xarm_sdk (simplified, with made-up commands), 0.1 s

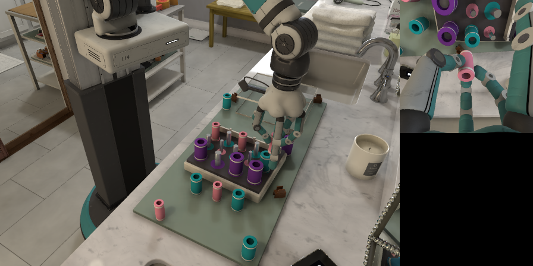R 663 45 179, 0 0 -100, 64 77 0, 17, tips 0 -16 145, 93 -30 144, 10 14 146, -10 13 146, -90 -29 145. Base. Camera 970 -501 672, -57 54 -62, 69 73 0
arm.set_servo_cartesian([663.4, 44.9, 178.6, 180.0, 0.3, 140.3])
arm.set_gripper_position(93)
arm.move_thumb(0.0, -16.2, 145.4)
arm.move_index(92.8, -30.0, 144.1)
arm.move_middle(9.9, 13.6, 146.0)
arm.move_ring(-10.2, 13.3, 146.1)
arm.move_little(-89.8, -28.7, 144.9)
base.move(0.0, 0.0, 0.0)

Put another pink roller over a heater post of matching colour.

arm.set_servo_cartesian([637.0, 84.4, 171.6, 180.0, -0.2, 143.8])
arm.set_gripper_position(13)
arm.move_thumb(0.0, -2.7, 137.7)
arm.move_index(93.4, -30.0, 143.6)
arm.move_middle(2.5, 3.4, 139.0)
arm.move_ring(-1.7, 3.2, 138.9)
arm.move_little(-89.9, -28.6, 144.9)
